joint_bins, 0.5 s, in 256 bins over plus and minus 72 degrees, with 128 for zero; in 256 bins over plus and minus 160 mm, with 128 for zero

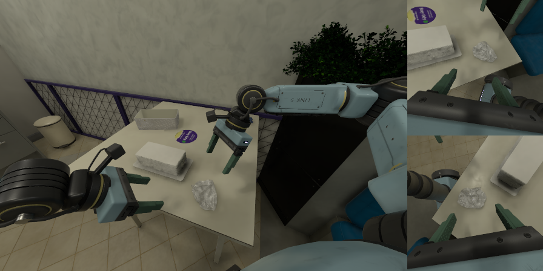R joints 102 68 -102 125 -72 68 -39, 354 -213 147, -1 41 -91, 100 3 1, 90. L joints 94 42 -103 131 -106 40 19, 341 2 133, 14 -65 -74, -98 -22 1, 80. Torso joints 177. Camera 99 -38 473, 72 -35 -60, -44 -90 0

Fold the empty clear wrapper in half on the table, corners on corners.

done
